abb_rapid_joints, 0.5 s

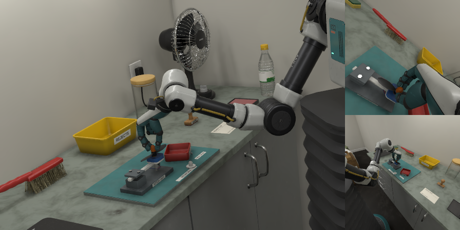R joints 28 -1 89 -25 -88 37, 551 -294 107, 0 0 -100, 74 -67 0, 12, tips 15 31 124, 24 58 125, 7 58 125, -10 40 66, -21 39 60. Torso joints 456. Base. Camera 709 1344 742, -13 -94 -31, -97 18 -14
MoveAbsJ [27.9,-0.8,89.4,-24.6,-88.4,36.8], vmax, fine, tool0;
g_MoveTo 12.1;
Set_thumb [15.2,30.7,124.1];
Set_index [23.6,58.0,125.3];
Set_middle [6.5,57.6,125.1];
Set_ring [-10.0,40.2,65.6];
Set_little [-21.5,39.2,59.6];
Set_torso [455.8];
Set_base [0.0,0.0,0.0];

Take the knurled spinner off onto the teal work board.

MoveAbsJ [25.5,3.4,94.8,-11.6,-86.1,21.6], vmax, fine, tool0;
g_MoveTo 0.0;
Set_thumb [15.8,38.3,122.6];
Set_index [22.9,53.6,124.2];
Set_middle [6.3,52.9,123.1];
Set_ring [-10.0,40.2,62.6];
Set_little [-20.5,39.2,56.6];
Set_base [-0.1,0.0,0.0];
